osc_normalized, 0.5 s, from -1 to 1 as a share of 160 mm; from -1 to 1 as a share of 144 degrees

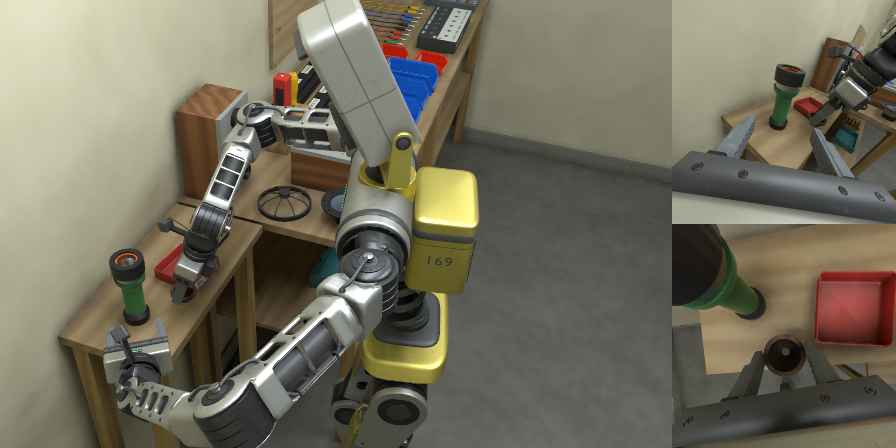R 447 -18 923, 34 -2 -94, -9 -100 -1, 55. L 477 166 984, 40 -88 -24, -91 -41 0, 76. Base. Camera 34 1005 1960, 7 -78 -62, -99 -13 4

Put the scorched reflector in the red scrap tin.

[0.143, -0.575, 0.088, 0.000, -0.001, 0.072, 0.07, 0.000, 0.000, 0.000, 0.000, 0.000, 0.000, -0.38, 0.000, 0.000, 0.000]
